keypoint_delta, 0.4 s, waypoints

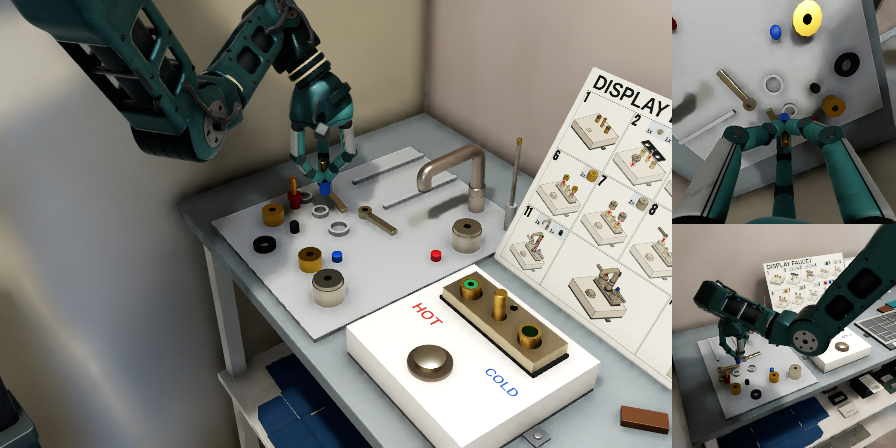R -42 608 962, 0 100 1, -89 0 46, 2, tips 0 -8 151, 9 5 152, -9 5 152. Base. Camera 693, -2 59 80, 100 4 0

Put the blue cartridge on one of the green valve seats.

R577441426513499492485499507t500520487i474485479m526485479 B500500500
